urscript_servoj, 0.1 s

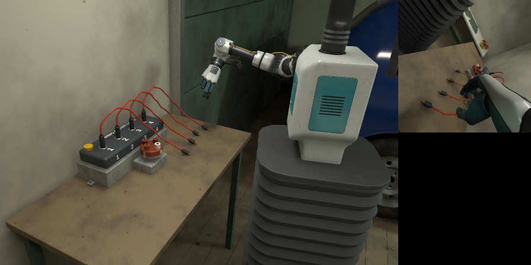R joints 18 69 77 106 -92 -103, 411 -534 1024, 33 -1 -94, 1 100 0, 29, tips 15 25 124, 24 69 126, 6 69 126, -10 40 66, -21 39 60. Torso joints 409. Base. Camera 183 881 1567, 16 -87 -47, -98 -20 3
servoj([0.3192, 1.2123, 1.3366, 1.8451, -1.6063, -1.8032])
rq_move(178)
set_thumb([0.015, 0.025, 0.124])
set_index([0.024, 0.069, 0.126])
set_middle([0.006, 0.069, 0.126])
set_ring([-0.010, 0.040, 0.066])
set_little([-0.021, 0.039, 0.060])
set_torso([0.409])
set_base([0.000, 0.000, 0.0000])

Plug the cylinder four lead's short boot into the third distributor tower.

servoj([0.2920, 1.1860, 1.3078, 1.8255, -1.5864, -1.8477])
rq_move(177)
set_ring([-0.010, 0.041, 0.066])
set_base([0.000, 0.000, -0.0011])
